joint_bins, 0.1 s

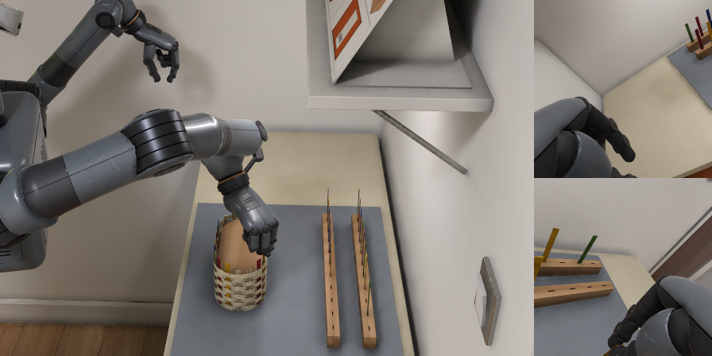R joints 115 37 -113 91 -91 86 -45, 542 -77 140, 6 -3 -100, 44 -90 5, 0, tips 16 39 123, 24 51 125, 6 45 63, -14 42 57. L joints -12 57 51 133 75 -102 14, 384 469 281, 0 0 -100, -100 0 0, 5, tips 17 -32 124, 25 -61 125, 6 -44 75, -13 -40 67. Torso joints 591. Base. Camera 332 -1339 1134, 14 83 -54, 99 -17 0

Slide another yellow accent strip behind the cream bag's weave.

127 127 128 128 127 127 129 0 128 127 128 128 129 128 128 128 128 128 128 128 128 128 128 128 128 128 128 11 128 128 128 128 128 128 128 128 128 128 128 128 128 128 128 128
